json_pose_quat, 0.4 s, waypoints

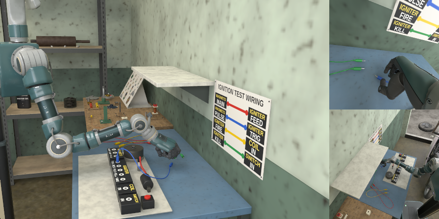R 535 -441 42, 28 17 -94, 67 -74 7, 8, tips 17 30 107, 18 64 108, 6 44 74, -10 40 66, -21 39 59. Base. Camera -232 -1448 584, 57 78 -25, 81 -59 2
{"arm": {"position": [0.535, -0.441, 0.042], "rotation": [0.027, -0.917, -0.362, -0.164], "gripper": 0.008, "thumb": [0.017, 0.030, 0.107], "index": [0.018, 0.064, 0.108], "middle": [0.006, 0.044, 0.074], "ring": [-0.010, 0.040, 0.066], "little": [-0.021, 0.039, 0.059]}, "base": [0.000, 0.000, 0.000]}

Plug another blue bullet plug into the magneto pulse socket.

{"arm": {"position": [0.538, -0.451, 0.012], "rotation": [0.065, -0.929, -0.313, -0.187], "gripper": 0.009, "index": [0.018, 0.063, 0.108], "middle": [0.006, 0.043, 0.074]}}
